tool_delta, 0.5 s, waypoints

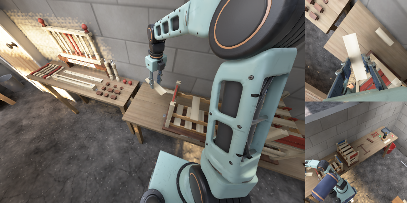R 17 442 479, 0 100 1, 80 0 60, 42. Base. Camera 714, 0 80 61, 100 0 0

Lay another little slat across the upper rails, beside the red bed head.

R455516423500500526491 B500500500
